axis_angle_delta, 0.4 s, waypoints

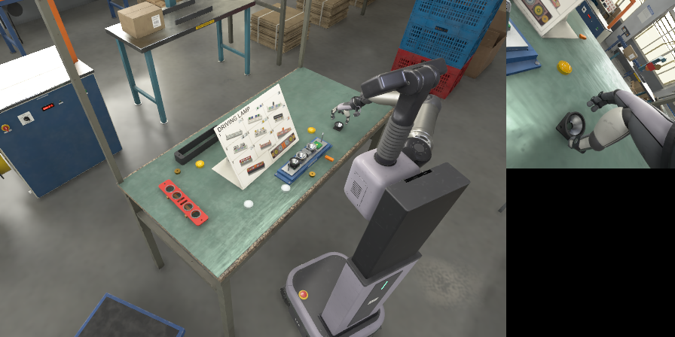R 578 -294 855, -1 0 -100, 89 46 -1, 59, tips 12 4 105, 20 75 105, 6 75 105, -8 33 55. Base. Camera -415 685 1915, 61 -30 -74, -43 -90 1

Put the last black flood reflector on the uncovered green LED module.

position: -0.1 -0.1 -2.6; rotation: 0.35 -0.94 0.00 0.8; gripper: 5.9; thumb: 0.0 0.0 0.0; index: 0.0 0.0 0.0; middle: 0.0 0.0 0.0; ring: 0.0 0.0 0.0
base: 0.0 0.0 0.0
